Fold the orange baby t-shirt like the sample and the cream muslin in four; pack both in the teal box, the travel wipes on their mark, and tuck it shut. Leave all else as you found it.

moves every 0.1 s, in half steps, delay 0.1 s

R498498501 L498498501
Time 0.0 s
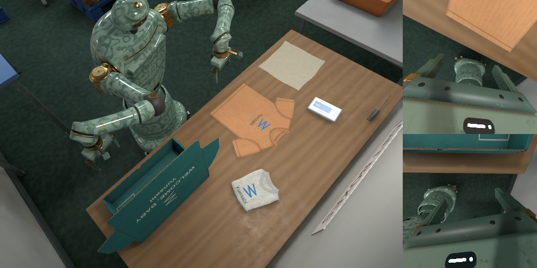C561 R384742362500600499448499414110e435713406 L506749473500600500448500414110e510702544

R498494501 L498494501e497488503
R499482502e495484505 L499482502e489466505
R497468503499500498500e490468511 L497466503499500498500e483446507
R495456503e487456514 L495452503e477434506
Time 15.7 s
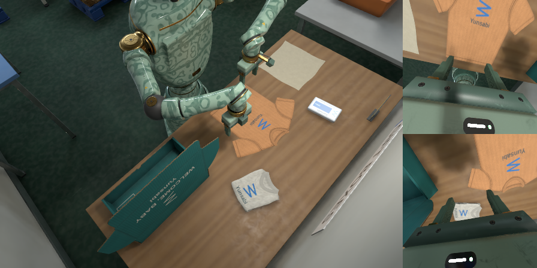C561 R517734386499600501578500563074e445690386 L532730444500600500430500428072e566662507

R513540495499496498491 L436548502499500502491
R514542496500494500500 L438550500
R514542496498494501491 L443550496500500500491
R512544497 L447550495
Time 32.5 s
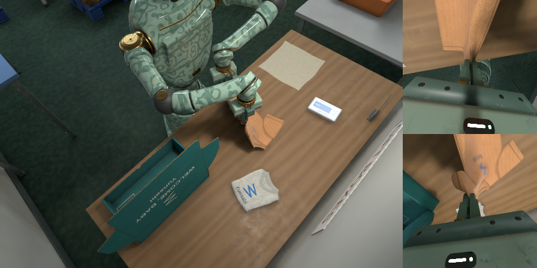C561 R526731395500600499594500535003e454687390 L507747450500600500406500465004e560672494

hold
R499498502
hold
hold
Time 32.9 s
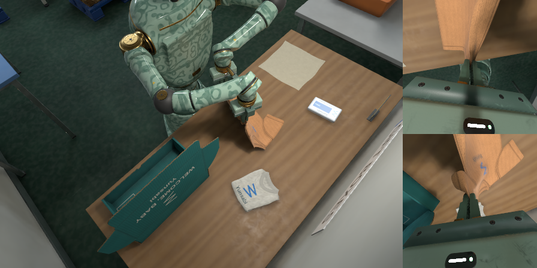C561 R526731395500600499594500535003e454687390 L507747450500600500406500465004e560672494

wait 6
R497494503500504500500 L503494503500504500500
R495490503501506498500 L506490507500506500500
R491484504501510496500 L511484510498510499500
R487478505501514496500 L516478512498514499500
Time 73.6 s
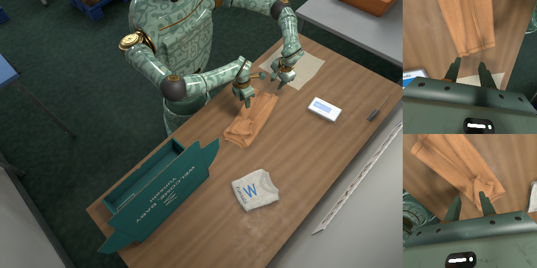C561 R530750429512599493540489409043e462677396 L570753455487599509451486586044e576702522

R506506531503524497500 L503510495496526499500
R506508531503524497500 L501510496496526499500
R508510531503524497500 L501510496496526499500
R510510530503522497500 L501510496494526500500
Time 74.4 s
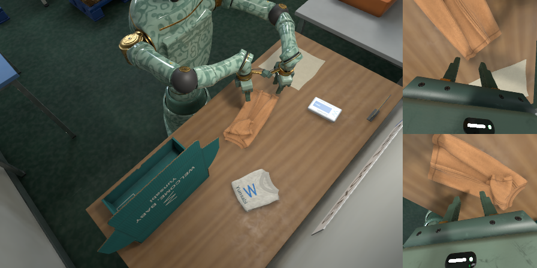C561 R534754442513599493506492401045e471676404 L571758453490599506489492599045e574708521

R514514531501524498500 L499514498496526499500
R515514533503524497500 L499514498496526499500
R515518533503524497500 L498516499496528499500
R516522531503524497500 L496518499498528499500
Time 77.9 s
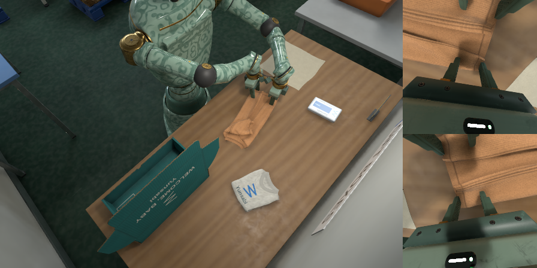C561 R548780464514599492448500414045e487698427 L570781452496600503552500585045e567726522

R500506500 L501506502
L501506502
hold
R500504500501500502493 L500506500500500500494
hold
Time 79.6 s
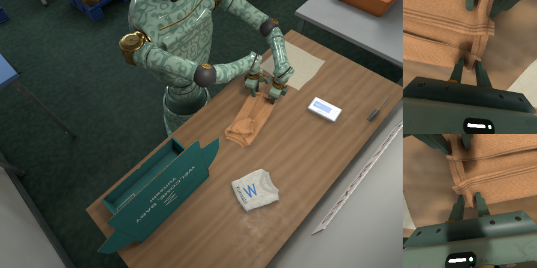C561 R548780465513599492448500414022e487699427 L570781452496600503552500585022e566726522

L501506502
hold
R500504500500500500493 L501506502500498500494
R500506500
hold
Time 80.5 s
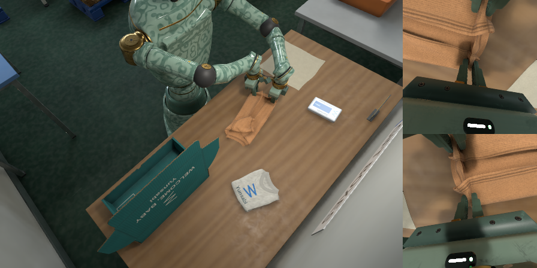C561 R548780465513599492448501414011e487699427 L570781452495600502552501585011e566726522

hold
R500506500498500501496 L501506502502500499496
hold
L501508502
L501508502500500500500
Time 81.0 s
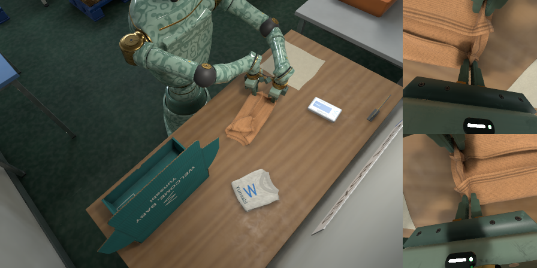C561 R548780465513599492448500414007e487699427 L570781452495600502552500585007e566726522

L501506502
hold
hold
hold
hold
R500504500
hold
R500506500
hold
hold
L501508502
hold
L501506502
hold
hold
hold
hold
hold
hold
L501508502
hold
L501506502
hold
hold
hold
hold
hold
hold
hold
L501508502
hold
L501506502
hold
hold
hold
hold
hold
hold
hold
hold
L501508502
hold
L501506502
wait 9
R500500500 L501500502
R500494500 L501494502
R500482500 L499482502499500498500
R498472501499502498500 L497470503
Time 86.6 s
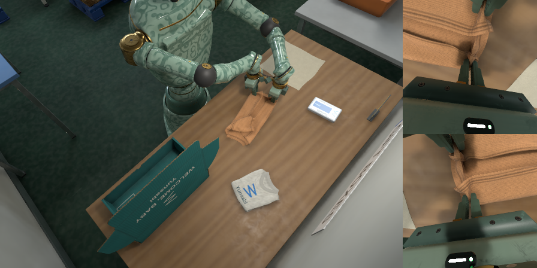C561 R548780465513599492448500414007e487698427 L570781452495600503552500585007e567726522

R499464502 L496462501
R498458501499500498500 L496458501499500498500
R498458501499500498500 L496456499
R496458501 L494456500499500498500
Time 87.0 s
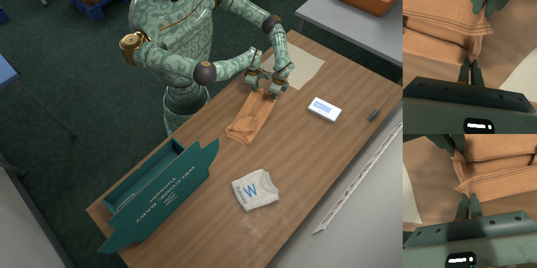C561 R548773465514599491448500415007e487693426 L570773452497600502552500585007e569722523

R494456502 L494454500
R494456500499500498500 L494456500499500496500
R495458495 L493458498
R492460494 L490460494499500498500
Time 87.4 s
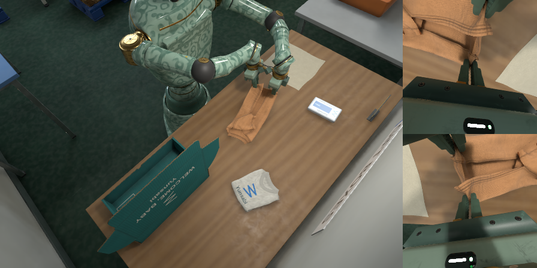C561 R547763464516598491448500415007e486686423 L569764452499600501552500585007e571717522

R490462492498500499500 L487460489499500498500
R486466487 L484466488499500498500
R483470484499500498500 L483470484499500498500
R483476482 L484476479499500498500
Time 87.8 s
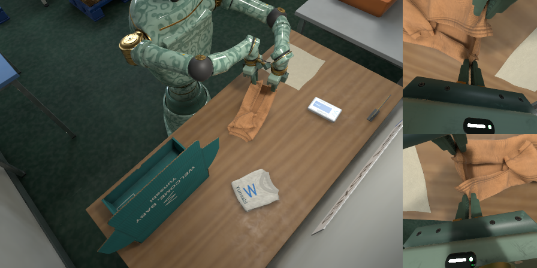C561 R545755462517598490448500415007e484680420 L566755449500600500552500585007e572712520

R487484483 L487484483
R490490486498500501500 L491490488
R494494493 L495494495
hold
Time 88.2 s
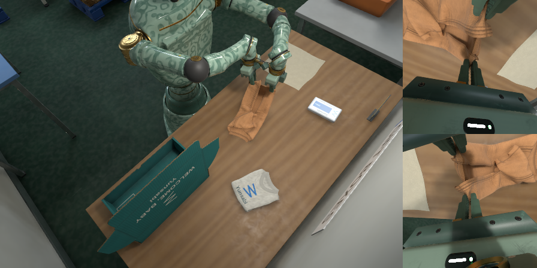C561 R542752459517598490448500415007e481677416 L564752446501600500552499585007e572709516

hold
L498500501
hold
hold
hold
R498500501
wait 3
R495500495499500498500 L497498495498500499500
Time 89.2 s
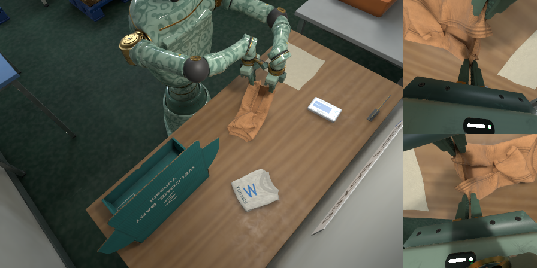C561 R542751458517598489448500415007e481677416 L563752446501600500552499585007e572709516

R491500490 L493498487
R487498481501500496500 L486498479499500496500
R483498474 L482498472
R479498466501500496500 L479496466500500494500
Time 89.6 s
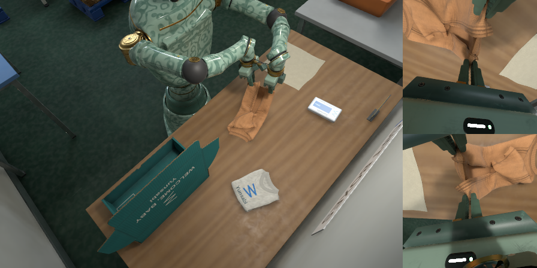C561 R540752456519598489448501415007e479676413 L562751443503600499552500585007e571709514

R476498465500498494500 L478496464
R476498465 L478498462498498494500
R476498465499500496500 L478500462498498494500
R476502465500500494500 L478502462498500494500
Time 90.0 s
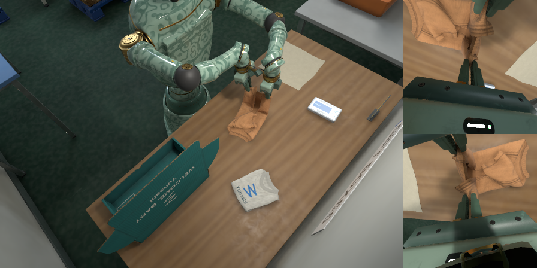C561 R536751449522597490449503414007e473676406 L558751435506600499551497586007e567707505

R476506465500498494500 L476504465500500494500
R476510465500498494500 L476508465500500494500e469506461
R476514465500498494500 L478514464500500494500
R477520467501498496500 L479520466500500494500
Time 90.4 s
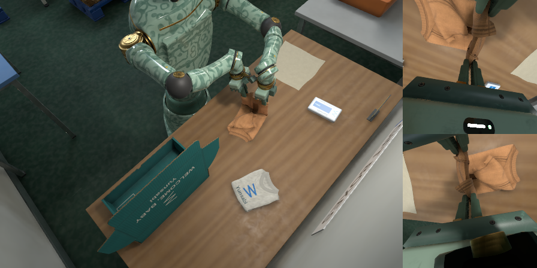C561 R531753441527596490450506414007e465677398 L553752427511599500551495586007e561707497

R477524467503500495500 L479522466500500492500
R479524468502500493500 L481524466500500492500
R480526470500498494500 L481524468500498494500
R480526470500498494500 L482524470502498493500
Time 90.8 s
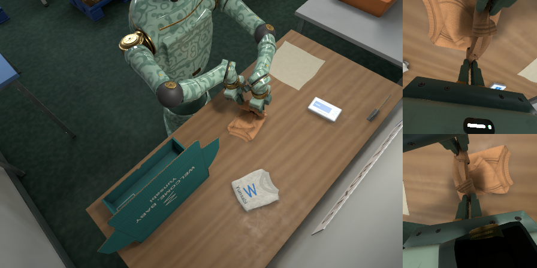C561 R526757433531595492450509414007e457682392 L549757419516599501551492586007e554709490

R480526472503498495500 L482526472502500493500
R482528472503498495500 L482528472500500494500
R483532474 L485530473500500494500
R484532477503498497500 L485532475500500494500
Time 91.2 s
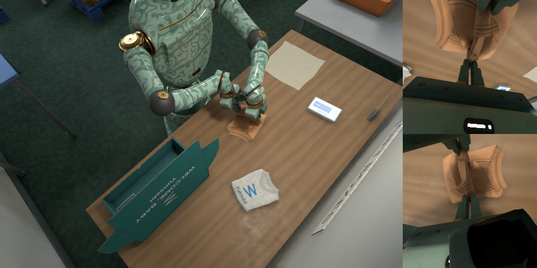C561 R522763427535593494452512413007e449688388 L545763413520598503550488586007e545710483

R486532479503498497500 L486534479500500494500
R487532483503500497500 L489534482501498496500
R491528488501500498500 L492530486501498498500
R494520491 L496522491501500498500
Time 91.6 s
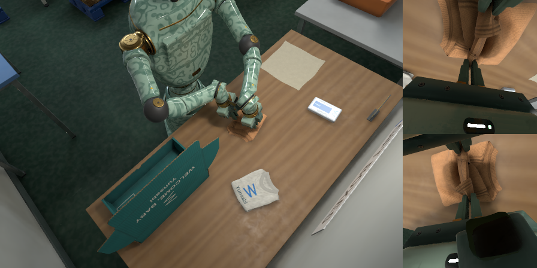C561 R520770422537593496453515413007e443693385 L542770409523597504549485586007e535712478

R497514495502500499500 L497514495
hold
R498502501
hold
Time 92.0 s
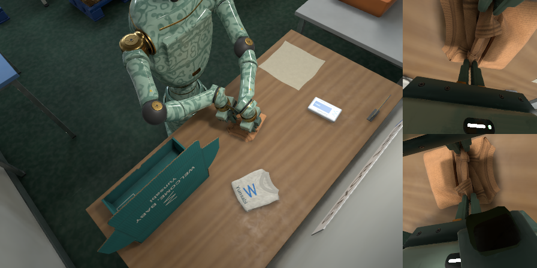C561 R519774421538592497454517413007e441696385 L541774407524597505548483586007e531712475

L500500500
hold
hold
R500496500500498500505 L499498502502500501505
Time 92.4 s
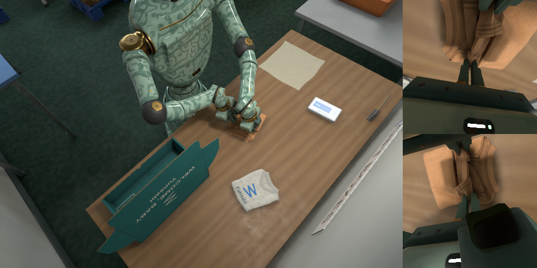C561 R519774421538592497454517413007e441696385 L541775407524597505548483586007e531712475

R500494500500498500515 L499498502502500501515
R500494500498500501500 L498498501501500502500
R498494499496502501500 L498496499497500503500
R494496493493502504500 L494496493493502504500
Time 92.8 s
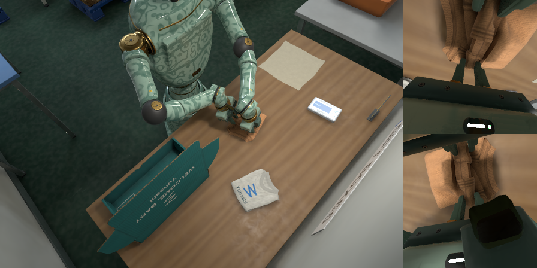C561 R519774420538593497454516413022e441695385 L541774407523597506549483586022e530711475

R490498486489504507500 L489498488489502507500
R486500479486506508500 L485500481486502508500
R485500475482508511500 L481500476482504511500
R483502474482508511500e520478505 L479500475481504513500
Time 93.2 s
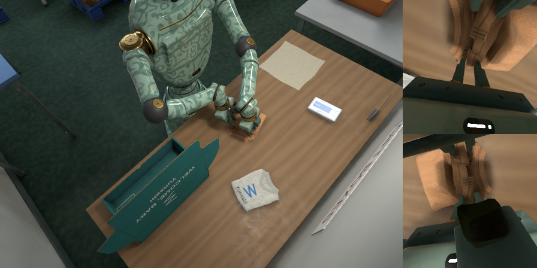C561 R516773417533594487450506413022e443694385 L539774403518598497551494586022e533712477

R483502474484506510500e516480504 L481498474478504512500
R483496475486506508500e507486502 L481494474478504512500
R482488478489506507503 L482488478480504511503
R481476484493504506500 L487476483484504510500
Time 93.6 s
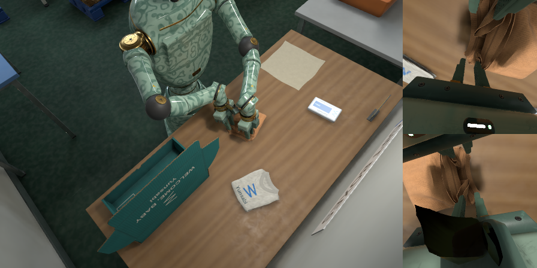C561 R513773411526593475446493416023e446690386 L534773398509598481553511584022e536715479

R485462490495502503503 L491462488488504509503
R487448499501500502500 L498446501493502506500
R489440505506498500500 L503440510499500504500
R493458506 L504458509
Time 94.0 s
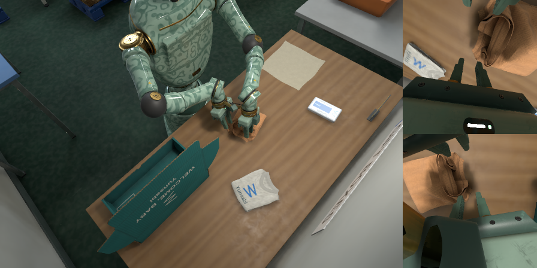C561 R510764409523594474446490417028e443684385 L533765396503597474554520582028e540714481

hold
hold
hold
R495494503501496502500 L503494512502496499500
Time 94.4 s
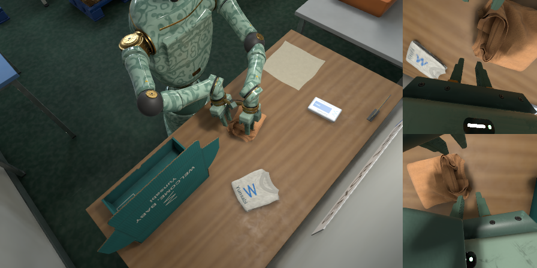C561 R509761410523594475446491416028e441681385 L534761397502597475553520582028e542712482

R491490504501490504503 L507488525502492501503
R487484507502486506500 L511482541505486503500
R483480513502482508500 L512478553509480502500
R479476514503476510500 L514472562511476501500
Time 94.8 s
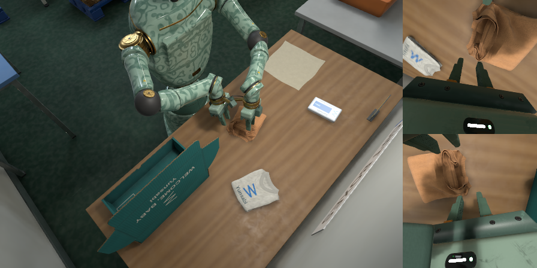C561 R507758411522595478453491412031e439680384 L535758403503597477546519587031e546713485

R477476514503474512500 L516470568511472501503
R479476516501474512500 L516472570511470503500
R481478515501474512504 L514476569511472503500
R483480513504472514500 L513478565513472503500
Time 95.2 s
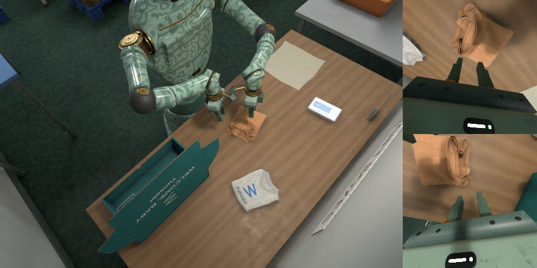C561 R503753414518597483472489405034e436676384 L539752417506599485527513595034e556710492

R485484512504472514500 L508482562513472503503
R486488510503472510500 L505488559509470504500
R488490511502472508500 L505494557507470504500
R490490511502472508500 L504494553505470503500
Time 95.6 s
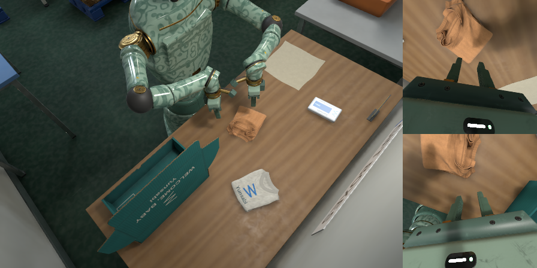C561 R499750416513599489494490401035e434674384 L540749430506600492506507600037e563705499

R492492510502470508503 L501494551505470503500
R492494510502470506500 L501494551503470503500
R492494510502470506500 L501494549503470503503
R493492512502470506500 L499496550503468503500
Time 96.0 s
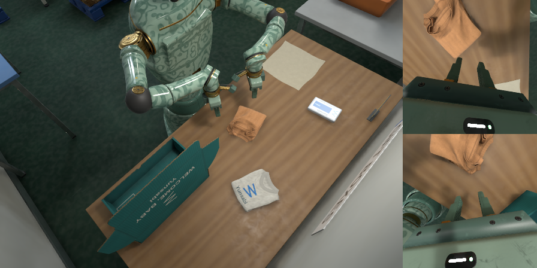C561 R498749418510599493517491402038e434674384 L541748441505600496484505599038e569702506

R492494510502472506500 L498496548501470504500
R492494510502472506500 L498496548501470504500
R497494511502470506503 L498496546503470503500
R499496511502470506500 L497496542503470503500
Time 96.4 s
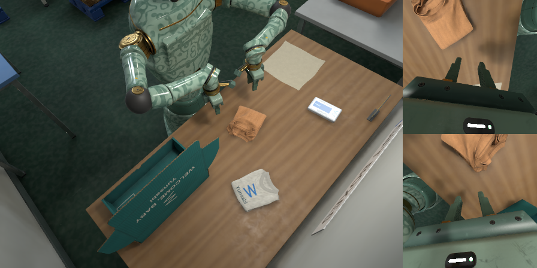C561 R496748420507600496535494407038e433674384 L541747450504600497465504593040e573698514

R498496509502470506500 L494498541503470503500
R499496511502470506500 L494498539501470504500
R501498510502472506500 L493498537501472504503
R502498508502474506500 L492500531503474503500
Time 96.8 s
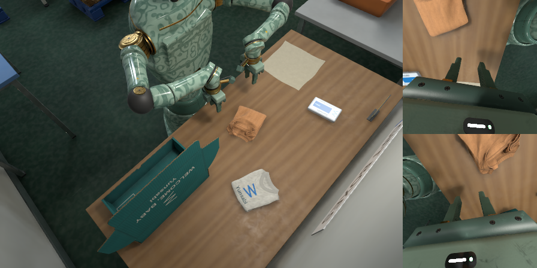C561 R496747423503600499558497419041e435675384 L539747459502600498442502581040e576695521

R503498505501478504500 L492498525503478503500
R502498506501482504500 L492498519501484502500
R501500504501488502500 L493500514501488502500
hold
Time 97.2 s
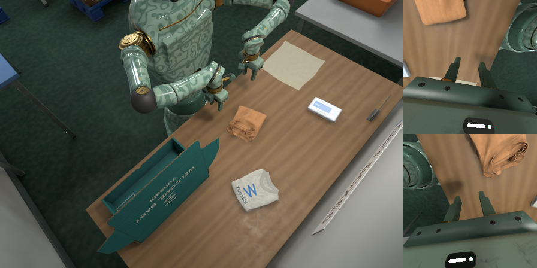C561 R497747424500600500570500429041e437676384 L538747464500600499430501572043e577693524

hold
R500498500500500500500
hold
hold
B500504500
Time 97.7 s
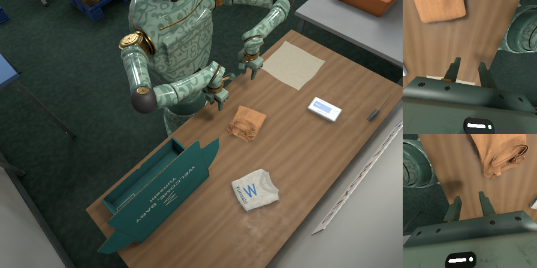C561 R497747424500600500571500430041e437676384 L538747465500600500429500571043e577693525

B501511500
B501520500
B501528500
B501534500
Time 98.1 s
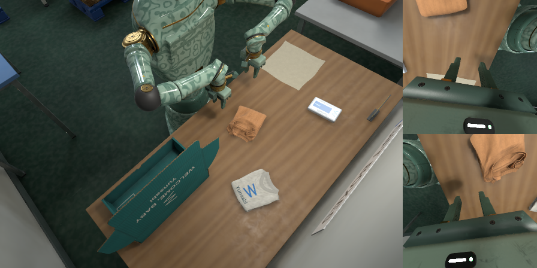C561 R501747428500600500571500430041e441676387 L542747469500600500429500571043e581693528

B502541500
L501498502 B502547500
R501500502 B502553501
B502557501
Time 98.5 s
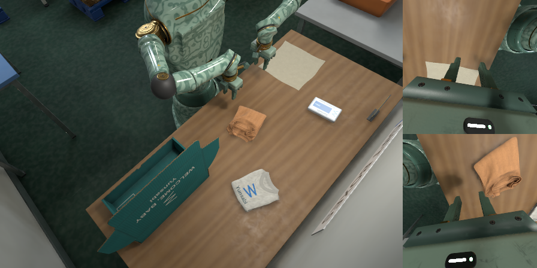C561 R515747440500600501571500430041e453676399 L556747481500600500429500571043e593693539

B502560500
B503562500
B503563500
B503564501
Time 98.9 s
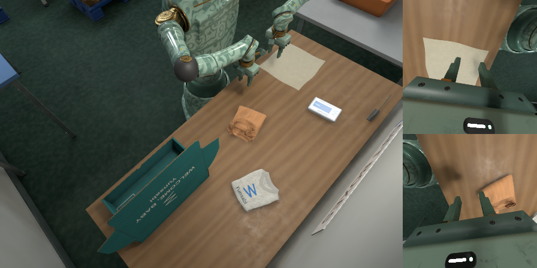C561 R534747458500600500571500430041e472676416 L575747499500600500429500571043e612693557

B502562501
B502561500
B502559500
B503554500
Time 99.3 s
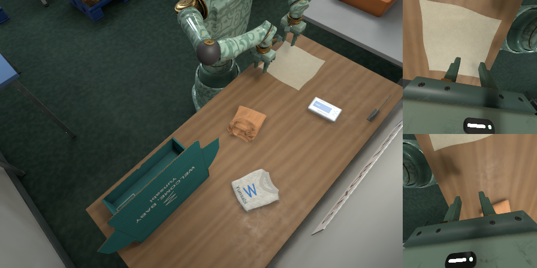C561 R554747477500600500571500430041e493676435 L595747518500600500429500571043e632693576

B502549501
B502544500
B501538500
B501531500
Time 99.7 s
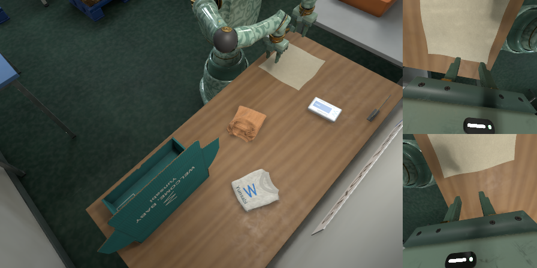C561 R570747491500600500571500430041e509676450 L610747532499600500429500571043e648693591

B501523501
B501514500
B500507500
hold
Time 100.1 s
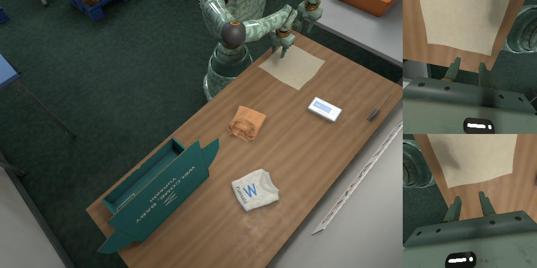C561 R576747497500600500571500430041e516676457 L617747538499600500429500570043e656693598

hold
hold
hold
R495504505 L495506505
R489512513 L488512511500500500497
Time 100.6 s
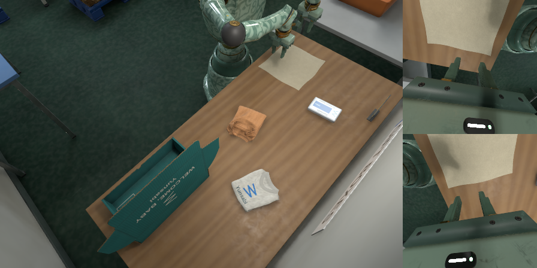C561 R576747497500600500571500430041e517676457 L617747538499600500429500570043e656693598

R485522521 L484520519
R481530524 L481528524
R478536526 L478538526
R477542529500500500497 L476542527
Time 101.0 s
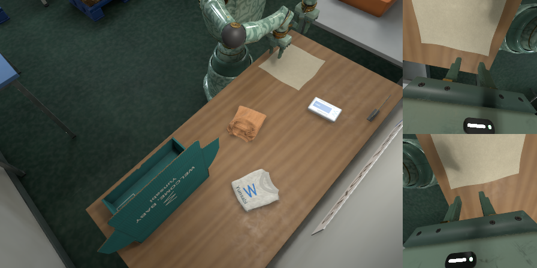C561 R573751501500600500571500430041e517678457 L613751541500600500429500570040e656696600

R479544528 L476544527
R480546526 L479546524500500500497
R483548521 L481548522
R484550517 L484550517
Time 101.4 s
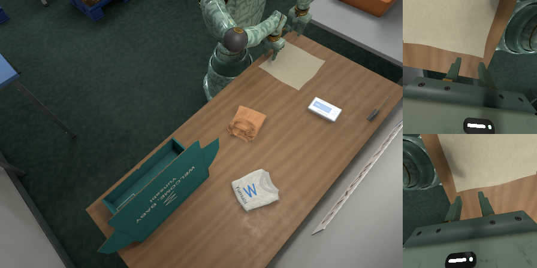C561 R569761506500600500571500430038e519684457 L609761547500600500429500570037e656703602

R485552514 L485552514
R487552512 L487552512
R490548509 L490548509
R493542506 L494542508
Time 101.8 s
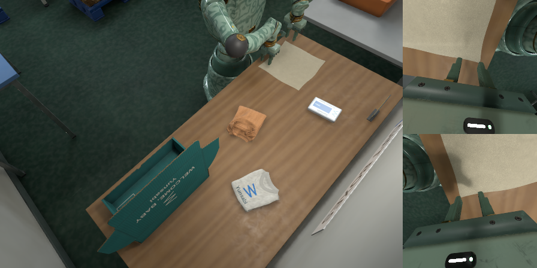C561 R566772509500600500571500430038e520693458 L605772550500600500429500570037e654711603

R497532503 L495532505
R499522502 L497522503
R499512502 L498510501
L500502500
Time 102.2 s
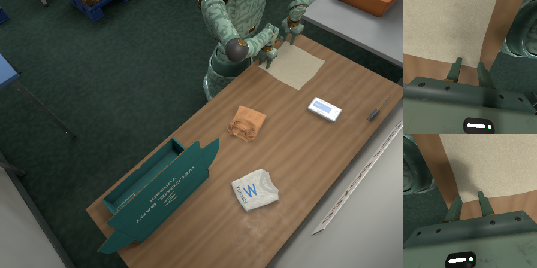C561 R565780510500600500571500430038e521698458 L604780551500600500429500570037e652716604

hold
hold
L499500502
R498502501 L499502502
R498504501 L500504500
